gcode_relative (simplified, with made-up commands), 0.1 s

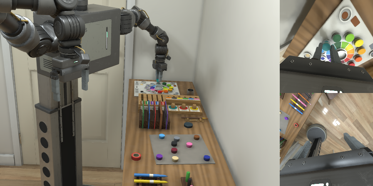R 360 -348 406, 0 0 -100, 0 -100 0, 110. L -5 767 48, 0 0 -100, 91 -41 0, 26. Base. Camera 1106 -1029 833, -53 75 -39, 81 59 5

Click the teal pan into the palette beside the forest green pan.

T2 G91 G1 X-0.3 Y-0.2 Z-3.7 A0.0 B0.0 C0.0 S0.0
